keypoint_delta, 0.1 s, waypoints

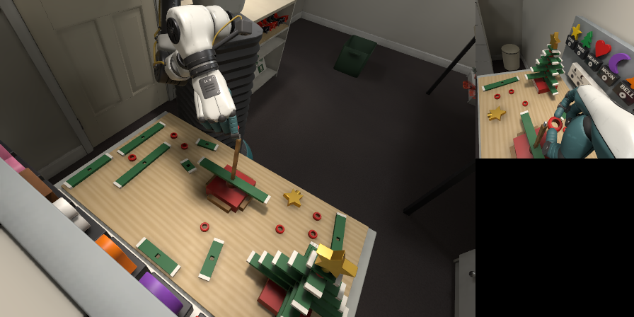R 32 368 389, 36 93 7, 20 0 -98, 10, tips 18 29 107, 18 63 109, 7 45 63, -10 42 56, -22 42 51. Base. Camera 637, 8 77 64, 99 -11 0

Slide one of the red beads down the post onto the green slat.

R516516499503499491499499511t499507497i502491495m500500500r499501500l500500501 B500500500
